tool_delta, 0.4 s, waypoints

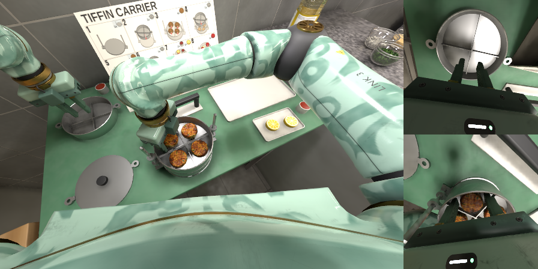R -103 371 177, 0 100 0, 29 0 96, 58. L -405 362 277, 0 100 0, 90 0 44, 29. Base. Camera 436, 0 89 46, 100 0 0

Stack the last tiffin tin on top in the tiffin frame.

R500499471 L500500520
